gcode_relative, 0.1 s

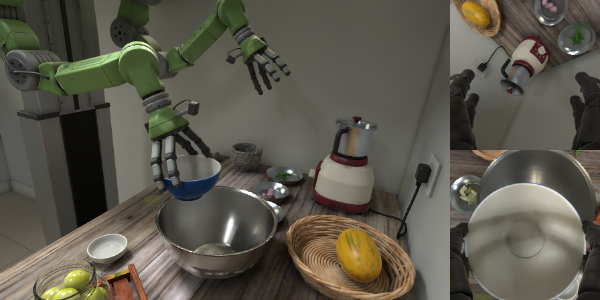R 496 -145 199, 46 5 -89, 11 -99 0, 126, tips 19 -78 144, 18 79 144, -18 79 143, -18 -79 143. L 554 228 371, 61 4 -79, -56 73 -39, 126, tips 18 74 147, 18 -74 147, -18 -74 147, -18 74 147. Camera 816 -614 457, -41 84 -34, 89 45 4

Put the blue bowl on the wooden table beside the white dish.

T1 G91 G1 X-22.1 Y3.6 Z-2.8 A0.0 B0.1 C1.1 S126.1
